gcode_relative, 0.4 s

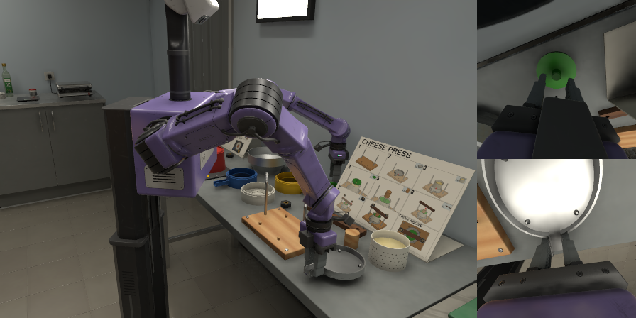R 460 -198 39, 0 0 -100, 57 -82 0, 26. L 590 438 61, 0 0 -100, 11 -99 0, 42. Base. Camera 354 -1029 620, -12 94 -32, 99 13 1

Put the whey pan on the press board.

T1 G91 G1 X-11.6 Y13.9 Z95.1 A-0.1 B0.1 C0.0 S0.0
